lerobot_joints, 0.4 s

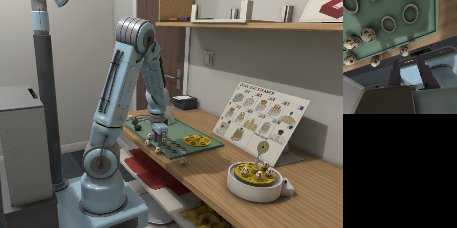R joints 24 13 54 138 -28 42 42, 341 127 59, -1 0 -100, -16 -99 0, 32. Torso joints 439. Base. Camera -207 -810 514, 53 80 -30, 84 -54 4
{"j1.pos": 23.6, "j2.pos": 12.6, "j3.pos": 53.5, "j4.pos": 137.6, "j5.pos": -27.8, "j6.pos": 42.1, "j7.pos": 41.5, "grip.pos": 44, "t1.pos": 438.6, "forward.pos": 0.0, "left.pos": 0.0, "turn_left.pos": 0.0}

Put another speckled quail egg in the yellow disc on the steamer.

{"j1.pos": 23.5, "j2.pos": 13.8, "j3.pos": 53.8, "j4.pos": 137.9, "j5.pos": -29.6, "j6.pos": 41.4, "j7.pos": 40.6, "grip.pos": 44, "t1.pos": 438.6, "forward.pos": 0.0, "left.pos": 0.0, "turn_left.pos": 0.0}
